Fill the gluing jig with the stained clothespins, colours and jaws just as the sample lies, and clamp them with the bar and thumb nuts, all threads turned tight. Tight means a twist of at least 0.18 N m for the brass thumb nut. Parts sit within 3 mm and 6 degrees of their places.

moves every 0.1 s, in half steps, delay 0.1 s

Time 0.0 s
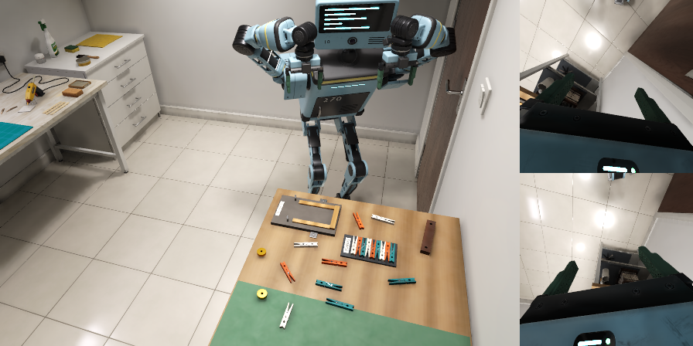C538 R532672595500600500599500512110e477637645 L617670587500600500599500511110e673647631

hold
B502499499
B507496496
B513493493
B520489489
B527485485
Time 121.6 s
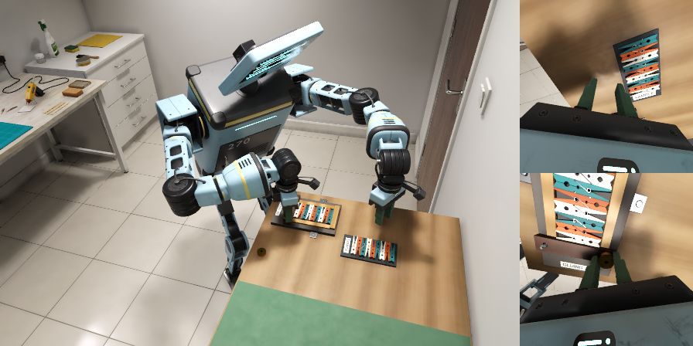C538 R508723473500600500492500400025e433680456 L579715457500600500423500436034e577660534

R497500500501620501500
R497500500501618501500
R497500500501612501500
R497500500501574501500
R497500500501530501500
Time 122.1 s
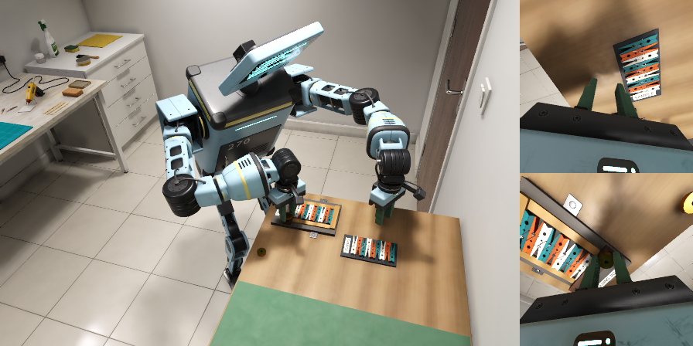C538 R508723473501600500410500457025e433680456 L579715457500600500423500436034e577660534

hold
hold
R499500499499504501517
hold
hold
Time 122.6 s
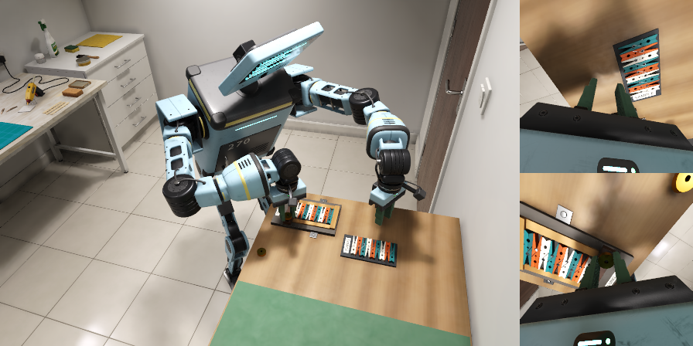C538 R508723472500600500407500463035e433680456 L579715457500600500423500436034e577660534

hold
hold
hold
R497484497500498500500
R492470488500494500500
R471466458501476499500
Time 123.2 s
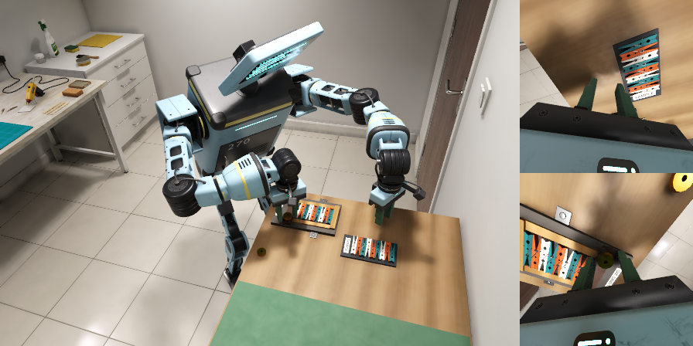C538 R507721472500600499407500463042e432678455 L579715457500600500423500436034e577660534

R450474426501456499520
R436486406500440500500
R435500402500432500500
R438518408500438500500
R444534418500450500500
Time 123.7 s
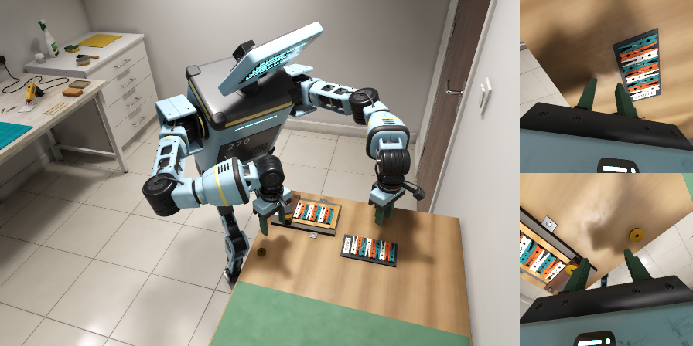C538 R493717450500600500434500425062e415677454 L579715457500600500423500436034e577660534

R463540447499470501500
R484536477
R497522494
R500508500
hold
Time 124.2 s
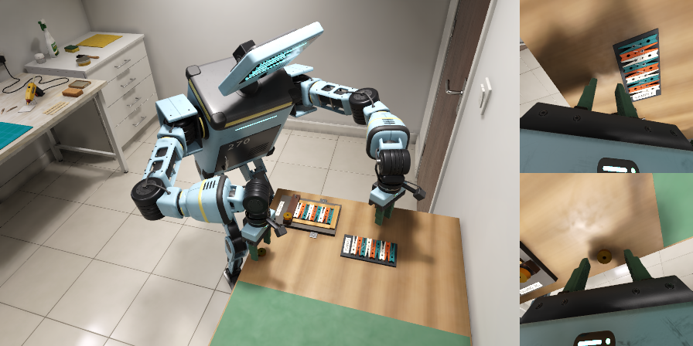C538 R486725441500600500449500414062e411681455 L579715457500600500423500436034e577660534

hold
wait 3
R501504504501500499482
R501510510e497496500
R500516508e497498500
R499516501e500504500
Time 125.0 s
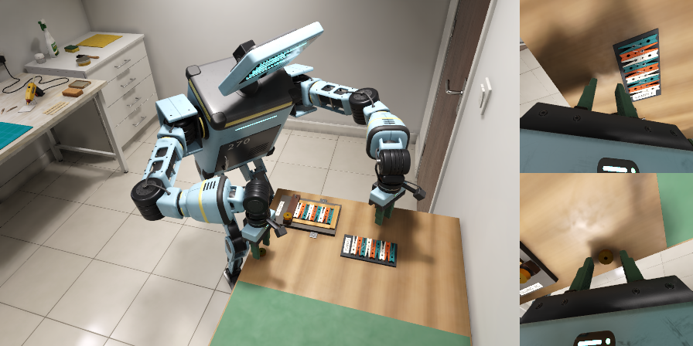C538 R486726442500600500449500414044e410680455 L579715457500600500423500436034e577660534

R499514499
R500510500
R500506500
hold
hold
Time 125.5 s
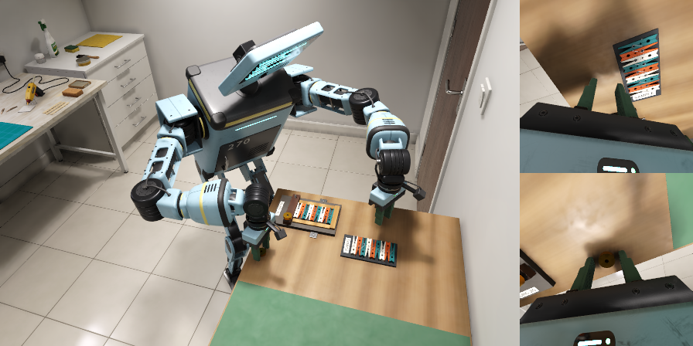C538 R486729442500600500449500414044e410682455 L579715457500600500423500436034e577660534

R500500500500500500472
hold
hold
hold
hold
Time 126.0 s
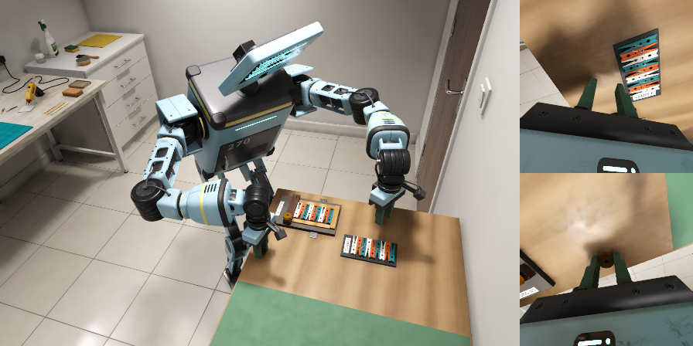C538 R486729442500600500449500414025e410682455 L579715457500600500423500436034e577660534

hold
R500492500
R501482501500496500500
R504466504500482500500
R507454510500462500500
R512454522500434500500
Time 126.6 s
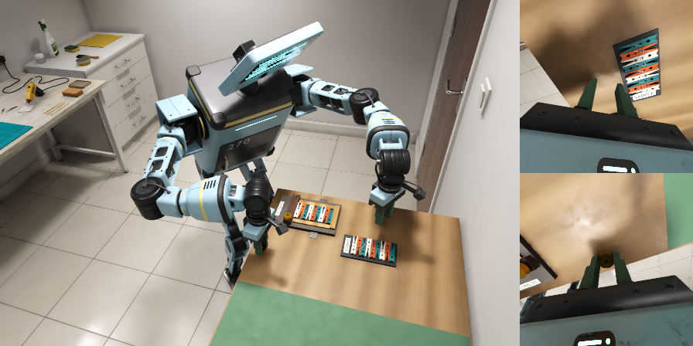C538 R487724443500600500458500409025e411680455 L579715457500600500423500436034e577660534

R519462534500412500500
R523472542500402500500
R524482546501400499500
R525490550501398499500
R527494552501398499500
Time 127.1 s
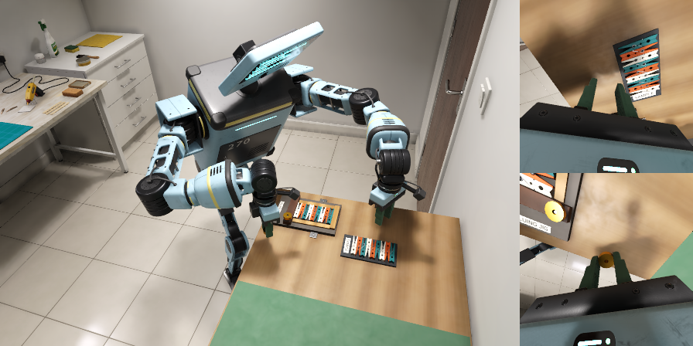C538 R493716454500600500549500413025e417676454 L579715457500600500423500436034e577660534

R528498550500398500500e531494501
R527498549499398499500
R527498552500398497500
R527500552501400499500
R527500549500400500500
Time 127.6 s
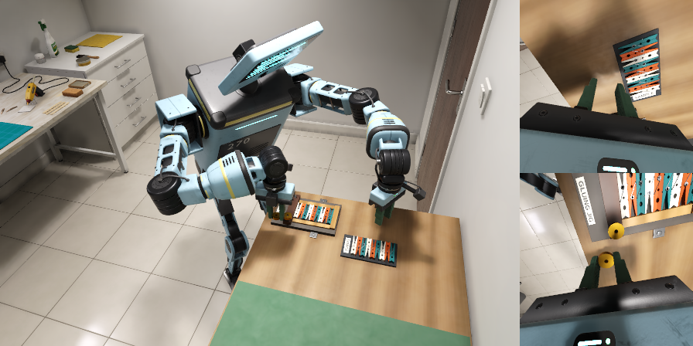C538 R500715468501600500599499490025e426676455 L579715457500600500423500436034e577660534

R527500549500398500500
R527500552501398499500
R527500552501398499500e535482505
R528500550500398500500e537466507
R528498550499398499500
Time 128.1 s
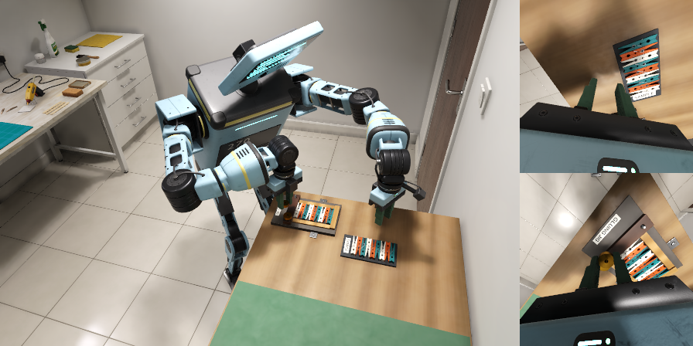C538 R508715482500600500565500576025e436673456 L579715457500600500423500436034e577660534

R527500552500400497500
R525502550501406499500
R526504547500430500500
R523506544500456500500
R517508533500480500500
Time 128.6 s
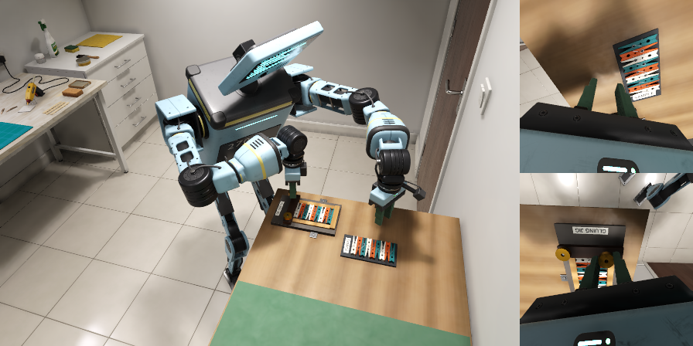C538 R514716494500600500501500600025e445673459 L579715457500600500423500436034e577660534

R509508519500494500500
R504506507
hold
hold
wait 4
R500504497
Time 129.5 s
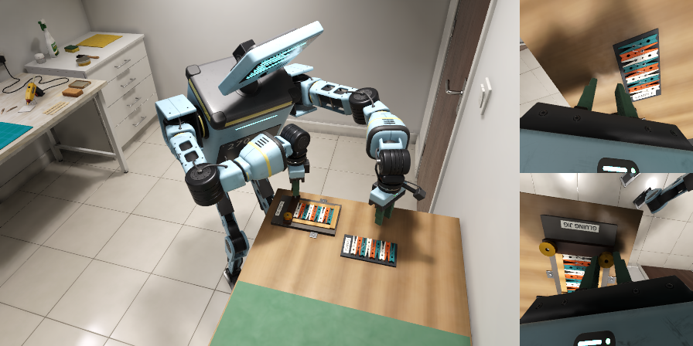C538 R516717498500600500496500600025e449674460 L579715457500600500423500436034e577660534

R500508494
R499510496
R499510499499500499500
R500510500
R500508500
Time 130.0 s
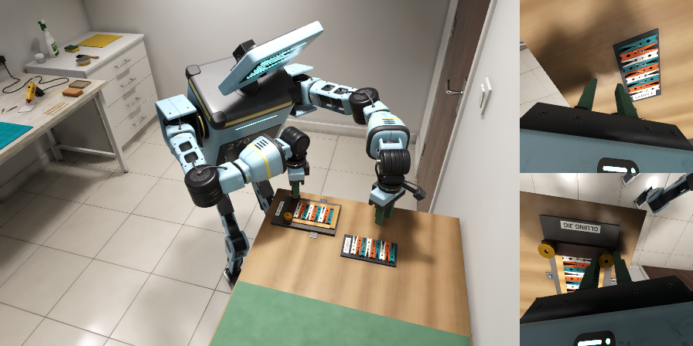C538 R516720497501600500496500600025e449676460 L579715457500600500423500436034e577660534

R500506500
R499506499
hold
hold
hold
R499504499
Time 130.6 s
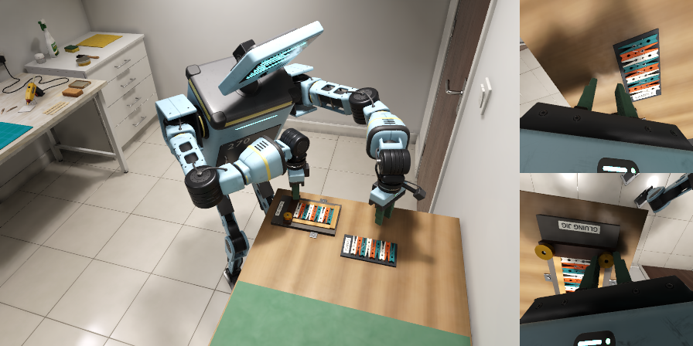C538 R516721497501600500496500600025e448676460 L579715457500600500423500436034e577660534

R499506499
R499506499
R499504499500508500500
R499504499501546501500
R499504499501588501500
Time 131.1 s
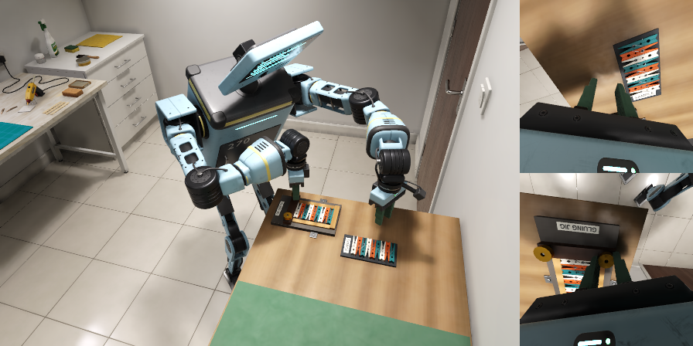C538 R516722497501600500510500600025e448677460 L579715457500600500423500436034e577660534

R499504499501608501500e499496499
R499504499501614501500
R499504499501614501500
R499504499501614501500
R499504499501614501500
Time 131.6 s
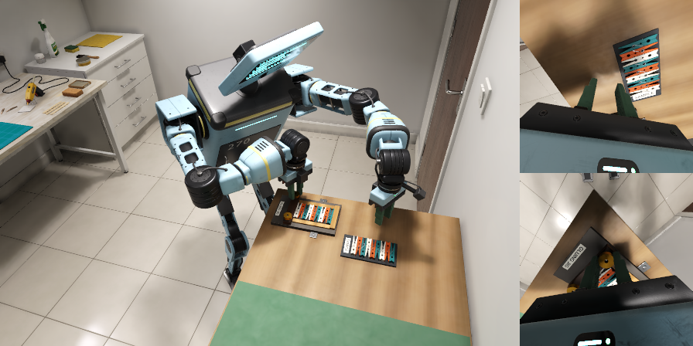C538 R516722497501600500585499552025e448676460 L579715457500600500423500436034e577660534

R499504499501614501500
R499504499501614501500
R499504499501614501500
R499502499500614503500e500496500
R499502499500612503500
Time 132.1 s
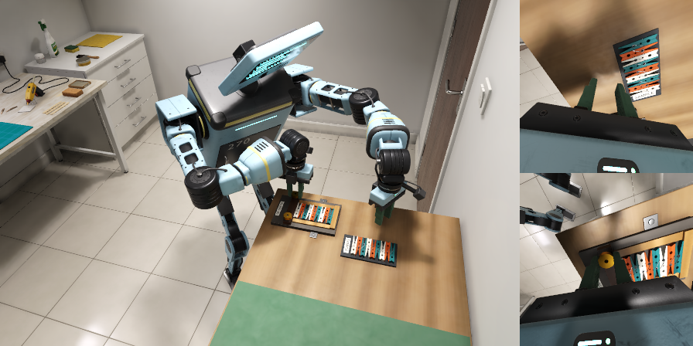C538 R516722497501600500588499452025e448677460 L579715457500600500423500436034e577660534

R499502499501612501500
R499502499501614501500
R499502499501614501500
R499502499501614501500e500496500
R499502499501614501500
